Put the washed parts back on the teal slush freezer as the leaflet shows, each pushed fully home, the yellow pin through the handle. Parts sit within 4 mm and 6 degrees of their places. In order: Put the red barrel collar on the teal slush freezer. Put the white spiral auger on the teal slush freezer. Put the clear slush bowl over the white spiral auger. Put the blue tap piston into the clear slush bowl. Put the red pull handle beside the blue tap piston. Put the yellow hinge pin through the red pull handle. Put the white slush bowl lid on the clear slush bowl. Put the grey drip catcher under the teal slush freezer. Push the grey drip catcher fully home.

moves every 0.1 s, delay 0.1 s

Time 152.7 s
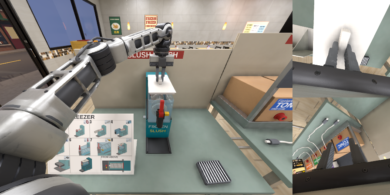C532 R622538241523570568415480549033e605551153 L519555372500600500600500500015e464518328 E530533

L500515501
L499512502
L500509502
L500507502
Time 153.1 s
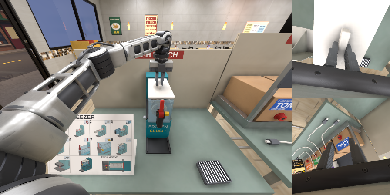C532 R622538241523570568415480549033e605551153 L519561372500600500600500500015e462521329 E530533

L500507501
L500506500
L500503500
hold
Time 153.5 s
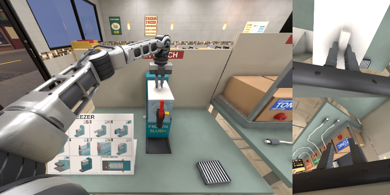C532 R622538241523570568415480549033e605551153 L519564372500600500600500500015e462522329 E530533

hold
L500501500
L500500500500500500522
hold
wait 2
